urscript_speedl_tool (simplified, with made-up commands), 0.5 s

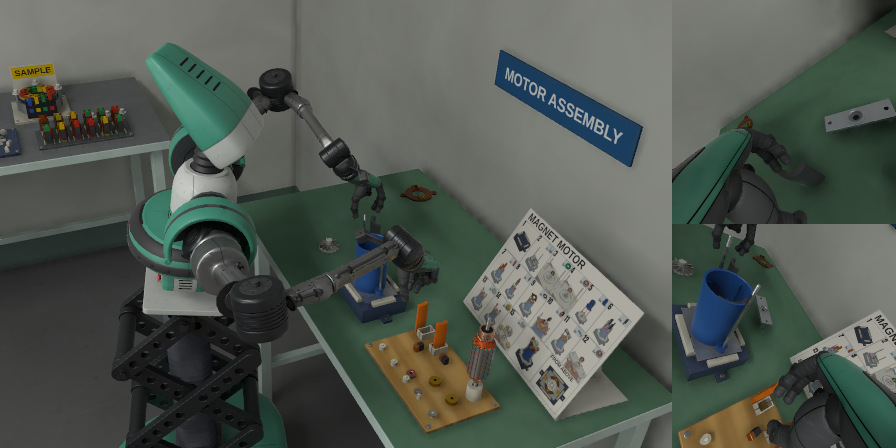R 199 989 1266, 0 100 0, 50 0 87, 25, tips 15 27 124, 23 67 126, 6 67 126, -10 40 66, -21 39 59. L 118 1020 1656, -1 100 1, -83 -1 -56, 52, tips 15 -12 125, 24 -79 126, 6 -78 125, -10 -40 66, -22 -39 59. Base. Camera 1161, 2 54 84, 100 -3 0

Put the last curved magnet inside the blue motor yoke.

right: speedl(in_tool([0.000, 0.000, 0.000, 0.00, 0.00, 0.00]), a=5)
right: rq_move(190)
right: set_thumb([0.000, 0.000, 0.000])
right: set_index([0.000, 0.000, 0.000])
right: set_middle([0.000, 0.000, 0.000])
right: set_ring([0.000, 0.000, 0.000])
right: set_little([0.000, 0.000, 0.000])
left: speedl(in_tool([-0.009, -0.061, 0.047, 0.00, 0.01, 0.00]), a=5)
left: rq_move(192)
left: set_thumb([-0.001, -0.021, -0.002])
left: set_index([0.000, 0.022, -0.002])
left: set_middle([0.000, 0.020, -0.002])
left: set_ring([0.000, 0.000, 0.000])
left: set_little([0.000, 0.000, 0.000])
set_base([0.000, 0.000, 0.000])
